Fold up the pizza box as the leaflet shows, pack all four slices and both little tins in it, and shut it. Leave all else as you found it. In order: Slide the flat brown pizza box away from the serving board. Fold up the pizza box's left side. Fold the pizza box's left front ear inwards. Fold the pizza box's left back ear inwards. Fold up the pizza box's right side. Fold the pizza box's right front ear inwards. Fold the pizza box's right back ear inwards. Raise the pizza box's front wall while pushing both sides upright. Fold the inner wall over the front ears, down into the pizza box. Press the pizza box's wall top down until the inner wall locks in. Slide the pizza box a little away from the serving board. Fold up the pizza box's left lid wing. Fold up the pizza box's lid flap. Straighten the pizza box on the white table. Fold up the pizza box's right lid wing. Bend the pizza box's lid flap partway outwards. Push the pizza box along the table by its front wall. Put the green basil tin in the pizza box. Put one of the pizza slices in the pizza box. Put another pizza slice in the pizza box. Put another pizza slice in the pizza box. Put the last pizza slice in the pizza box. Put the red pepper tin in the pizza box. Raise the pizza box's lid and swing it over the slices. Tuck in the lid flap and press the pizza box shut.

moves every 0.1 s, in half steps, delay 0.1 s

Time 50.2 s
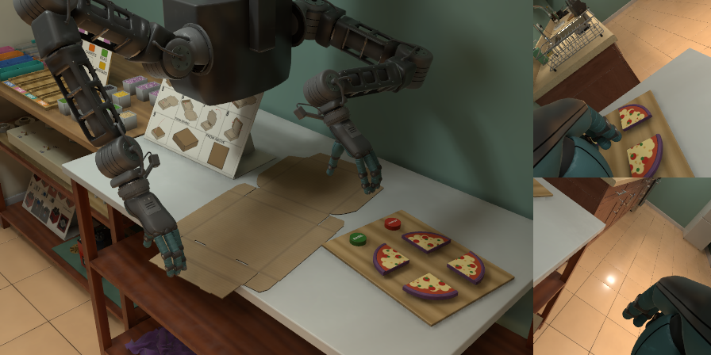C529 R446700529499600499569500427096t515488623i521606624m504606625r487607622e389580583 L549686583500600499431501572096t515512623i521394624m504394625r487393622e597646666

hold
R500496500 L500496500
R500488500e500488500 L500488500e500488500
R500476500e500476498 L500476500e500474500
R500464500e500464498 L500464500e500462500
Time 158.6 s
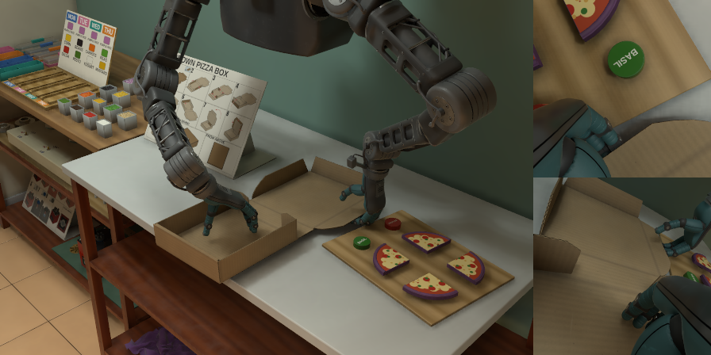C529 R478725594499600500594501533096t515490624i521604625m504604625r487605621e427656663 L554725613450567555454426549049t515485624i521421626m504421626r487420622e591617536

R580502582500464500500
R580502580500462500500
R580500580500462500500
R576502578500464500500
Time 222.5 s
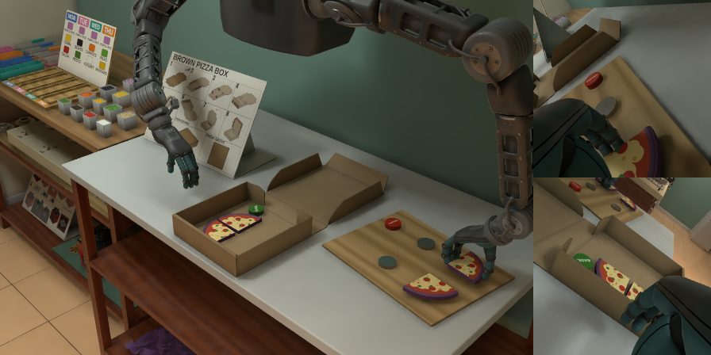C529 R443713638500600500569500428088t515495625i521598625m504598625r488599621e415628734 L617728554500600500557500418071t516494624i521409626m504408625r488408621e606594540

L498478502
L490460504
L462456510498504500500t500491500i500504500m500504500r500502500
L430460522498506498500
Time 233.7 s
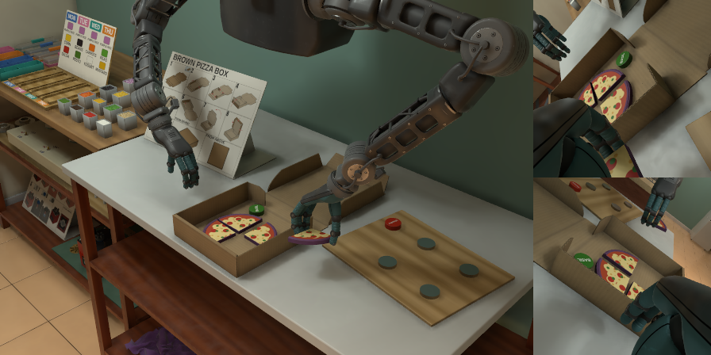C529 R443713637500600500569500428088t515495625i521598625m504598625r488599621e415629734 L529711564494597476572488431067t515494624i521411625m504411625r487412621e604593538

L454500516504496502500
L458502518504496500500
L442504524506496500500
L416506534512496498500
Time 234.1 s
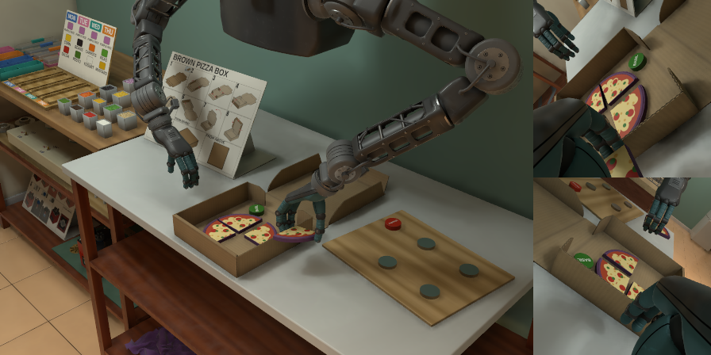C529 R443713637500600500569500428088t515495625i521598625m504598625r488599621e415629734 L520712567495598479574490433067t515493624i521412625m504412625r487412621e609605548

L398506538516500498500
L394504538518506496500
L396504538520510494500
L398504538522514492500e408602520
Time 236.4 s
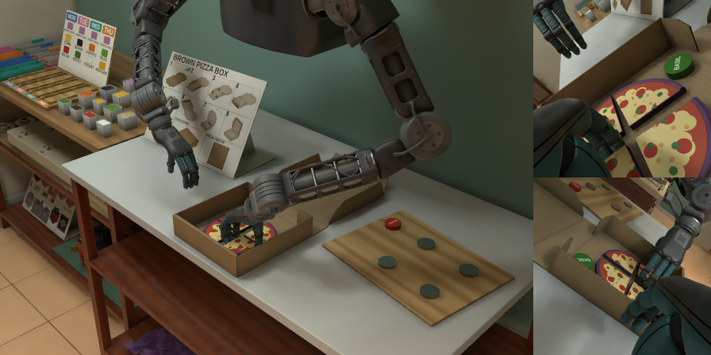C529 R443713637500600500569500428088t515495625i521598625m504598625r488599621e415629734 L487730581500600501568501427067t516493624i522412626m504412625r488413621e584648563

L502494498t500505500i500494500m500494500r500494500
L500472500t500513500i500488500m500486500r500487500
L502446500t499511500
L510424502498500500500m500493500
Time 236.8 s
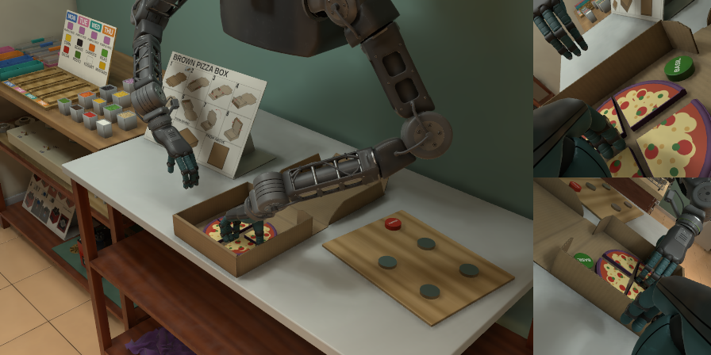C529 R443713638500600500569500428088t515495625i521598625m504598625r488599621e415629734 L487728581500600500568500427081t516501625i522404626m504405625r488405622e585647562

L526420506498502500500m500499500e538462484
L558444516496506502500e558446488
L590474522494508502500
L610490526494510502500
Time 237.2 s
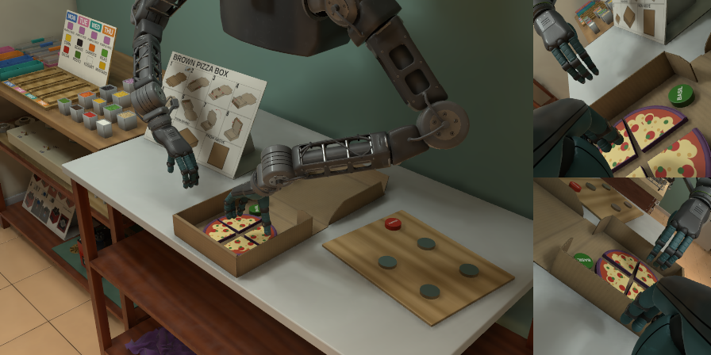C529 R443713637500600500569500428088t515495625i521598625m504598625r488599621e415628734 L493713582499600498566499425094t515508624i522399626m504398625r488399621e593639559

L612492528494510502500
L610492528496510502500
L612494528500510500500
L612494524502508498500
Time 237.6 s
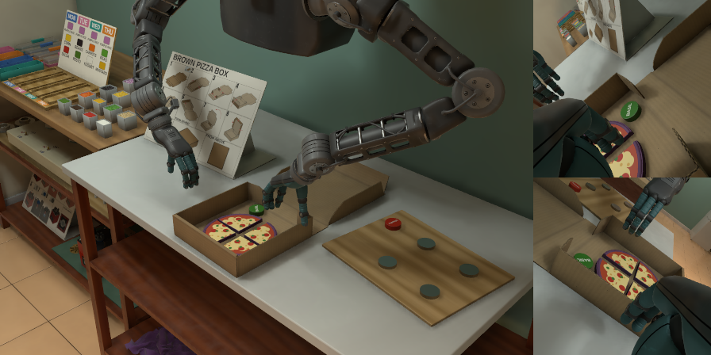C529 R443713638500600500569500428088t515495625i521598625m504598625r488599621e415628734 L517711588497600494561497421094t515508624i522399626m504398625r488399621e607618553

L610494524502508496500
L610498526504506496500
L610504526506502496500
L608514524506496496500
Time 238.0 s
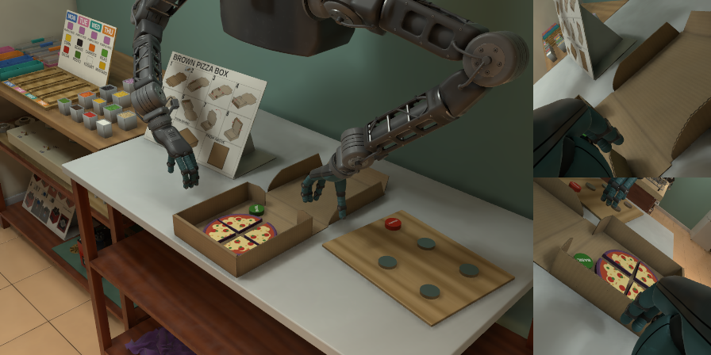C529 R443713637500600500569500428088t515495625i521598625m504598625r488599621e415628734 L540710594499600496556497417094t515508624i522399626m504398625r488399621e606597542

L608524524506492496500
L604534526506488498500
L602542526502484498500
L600548526500482500500e518526528
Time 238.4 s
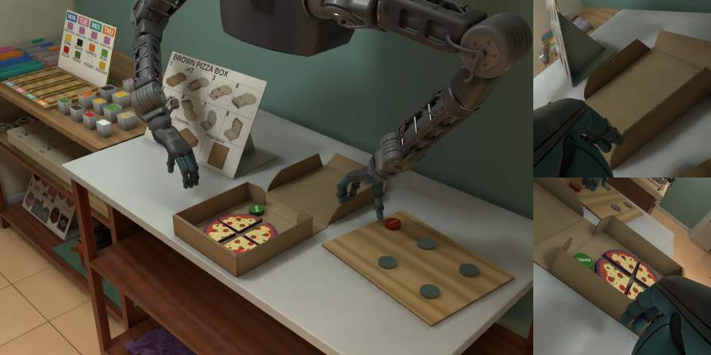C529 R443713637500600500569500428088t515495625i521598625m504598625r488599621e415628734 L563714599501600500561500421094t515508624i522399626m504398625r488399621e604591538

L594548524498482502500
L556532512498488502500
L524510508
hold
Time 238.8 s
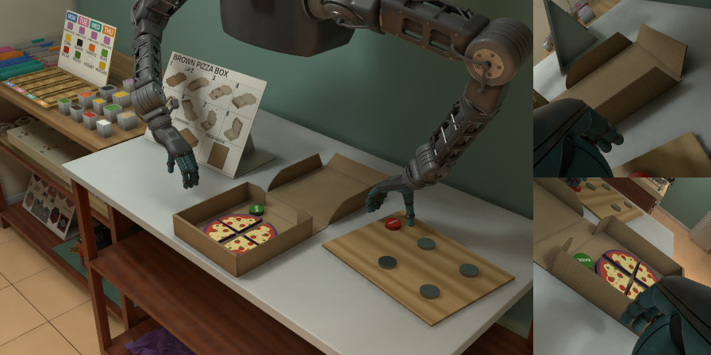C529 R443713638500600500569500428088t515495625i521598625m504598625r488599621e415629734 L581723604500600500570500428094t515508624i522399626m504399625r488399621e608596544

hold
L500520498t500495500i499502499m500505500r499505500
L500534496
L498526498t500496500i500501499m500505500r500505500
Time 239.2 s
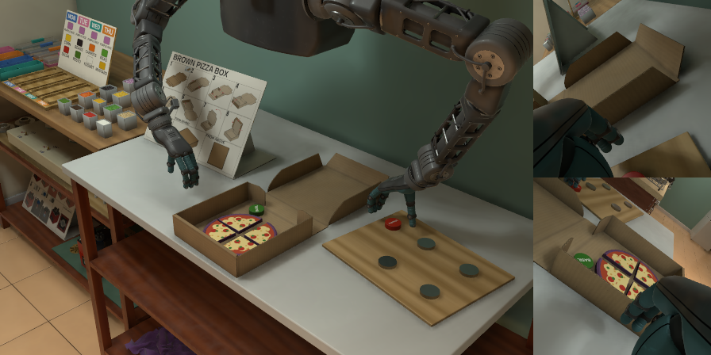C529 R443713637500600500569500428088t515495625i521598625m504598625r488599621e415629734 L582725604500600500570500428092t515507625i521400626m504400625r488400621e609598545

L500510500t500496499m500505500r500505500
Lt500496500i500496498m500505500r500505500
Lt500495500m500505500r500505500
Lt500494500i500491497m500505500r500505500
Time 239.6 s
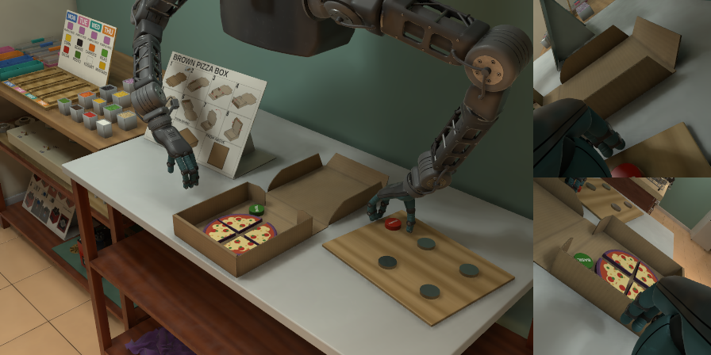C529 R443713638500600500569500428088t515495625i521598625m504598625r488599621e415629734 L582728604500600500570500428079t515500624i521405627m504407625r487407621e609600546

Lm500505500r500505500
Lt500495500m500505500r500505500
Lt500495500m500505500r500505500
Lt500495500m500505500r500505500
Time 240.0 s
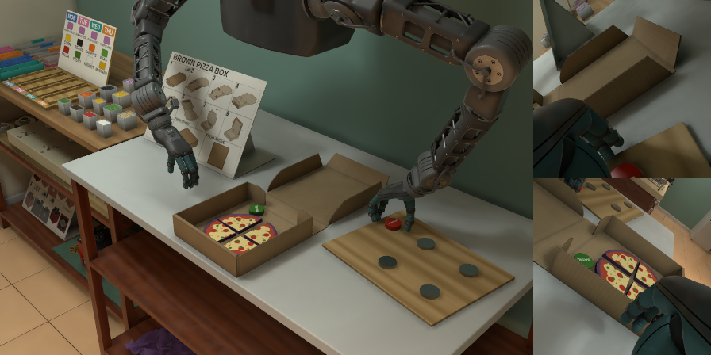C529 R443713638500600500569500428088t515495625i521598625m504598625r488599621e415629734 L582728604500600500570500428073t515494624i521401626m504413625r487413621e609600546

Lt500495500m500505500r500505500
Lt500496500m500505500r500505500
Lt500496500m500505500r500505500
Lt500496500m500505500r500505500
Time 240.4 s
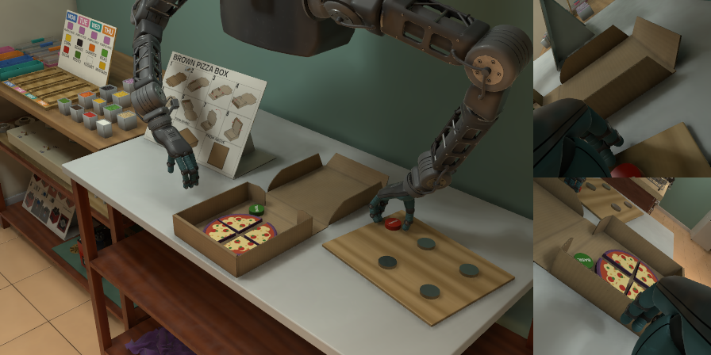C529 R443713638500600500569500428088t515495625i521598625m504598625r488599621e415629734 L582728604500600500570500428064t515488624i521401626m504419625r487419621e609600546

Lm500505500r500505500
Lt500497500m500505500r500505500
Lt500497500m500505500r500505500
Lt500497500m500505500r500505500
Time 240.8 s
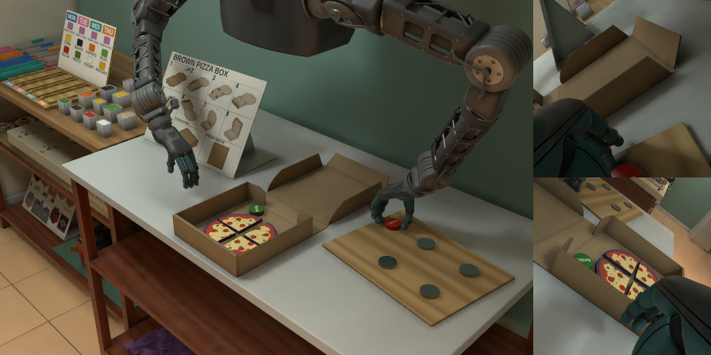C529 R443713638500600500569500428088t515495625i521598625m504598625r488599621e415629734 L582728604500600500570500428057t515485624i521401626m504425625r487425621e609600546

Lt500502500m500505500r500505500
Lm500505500r500505500
Lt499500500i500496499m500500499r500494501
Lt500492499i501500500m500500499r500486500
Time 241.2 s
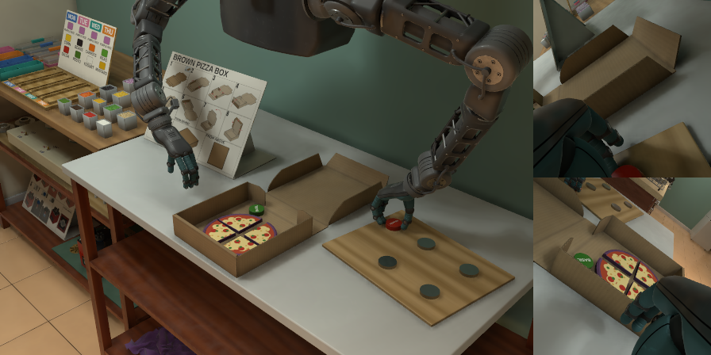C529 R443713638500600500569500428088t515495625i521598625m504598625r488599621e415629734 L582728604500600500570500428054t515485624i521400626m504431625r488432621e609600546

Lt501485498i500504501m500502499
Lt501483497i500508502m500504499
Lt500487498m500507499
Lt499488498i500505501m501510498r500502500
